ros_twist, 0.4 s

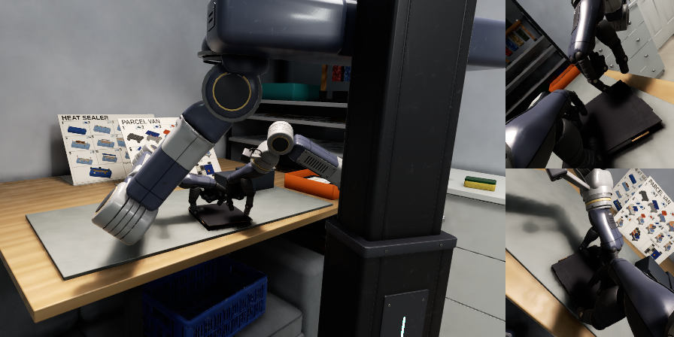R 342 119 61, 0 0 -100, 81 58 0, 23, tips 15 20 125, 15 73 126, 6 44 74, -10 40 66, -21 39 60. L 422 179 32, 6 -32 -94, -17 93 -33, 25, tips 16 -19 107, 16 -75 107, 6 -43 74, -10 -40 66, -21 -39 59. Base. Camera -546 366 363, 93 -30 -20, -30 -95 4

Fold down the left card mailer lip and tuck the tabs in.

right_twist: {linear: {x: 0.006, y: 0.000, z: -0.008}, angular: {x: -0.02, y: 0.03, z: -0.01}}
right_gripper: {position: 0.023}
right_thumb: {thumb_x: 0.000, thumb_y: 0.000, thumb_z: 0.000}
right_index: {index_x: 0.000, index_y: 0.000, index_z: 0.000}
right_middle: {middle_x: 0.000, middle_y: 0.000, middle_z: 0.000}
right_ring: {ring_x: 0.000, ring_y: 0.000, ring_z: 0.000}
right_little: {little_x: 0.000, little_y: 0.000, little_z: 0.000}
left_twist: {linear: {x: 0.000, y: 0.000, z: 0.000}, angular: {x: 0.00, y: 0.00, z: 0.00}}
left_gripper: {position: 0.028}
left_thumb: {thumb_x: 0.004, thumb_y: 0.003, thumb_z: -0.002}
left_index: {index_x: 0.000, index_y: 0.000, index_z: 0.000}
left_middle: {middle_x: 0.000, middle_y: 0.000, middle_z: 0.000}
left_ring: {ring_x: 0.000, ring_y: 0.000, ring_z: 0.000}
left_little: {little_x: 0.000, little_y: 0.000, little_z: 0.000}
cmd_vel: {linear: {x: 0.000, y: 0.000}, angular: {z: 0.000}}
